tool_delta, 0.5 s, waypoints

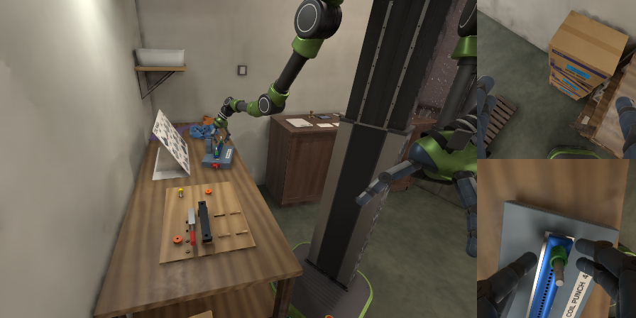R -101 530 1299, 1 100 0, 97 -1 26, 42, tips 0 -30 146, 12 28 147, -12 29 147. L 283 236 266, -46 77 -44, -69 0 73, 126, tips 0 75 145, 12 -74 147, -12 -74 147. Base. Camera 618, 1 45 89, 100 -2 0

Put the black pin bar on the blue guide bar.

R498499471501500500502t500499500i500502500m500501500 L500500500499499500500 B500500500
